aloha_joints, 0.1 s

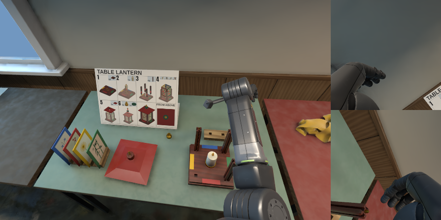R joints 43 56 -19 67 24 -68 -3, 519 -675 226, -14 -52 -84, 97 -26 0, 38, tips 15 20 124, 21 73 126, 4 74 125, -12 74 122, -28 76 109. L joints 90 23 -42 98 47 -88 35, 549 63 585, 47 -17 -87, -81 30 -50, 96, tips 15 12 123, 21 -106 124, 4 -106 125, -13 -107 122, -28 -104 102. Torso joints 380. Base. Camera 101 -330 750, 66 -4 -75, -13 -99 -6
[1.579, 0.401, -0.736, 1.707, 0.820, -1.536, 0.617, 1.00, 0.015, 0.012, 0.123, 0.021, -0.106, 0.124, 0.004, -0.106, 0.125, -0.013, -0.107, 0.122, -0.028, -0.104, 0.102, 0.748, 0.984, -0.335, 1.169, 0.419, -1.189, -0.054, 0.40, 0.015, 0.020, 0.124, 0.021, 0.073, 0.126, 0.004, 0.074, 0.125, -0.012, 0.074, 0.122, -0.028, 0.076, 0.109, 0.380, 0.000, 0.000, 0.000]

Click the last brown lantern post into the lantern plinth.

[1.579, 0.401, -0.736, 1.707, 0.820, -1.536, 0.617, 1.00, 0.015, 0.012, 0.123, 0.021, -0.106, 0.124, 0.004, -0.106, 0.125, -0.013, -0.107, 0.122, -0.028, -0.104, 0.102, 0.723, 0.978, -0.333, 1.163, 0.407, -1.159, -0.041, 0.39, 0.015, 0.020, 0.124, 0.021, 0.073, 0.126, 0.004, 0.074, 0.125, -0.012, 0.074, 0.122, -0.028, 0.076, 0.109, 0.380, 0.000, 0.000, 0.000]
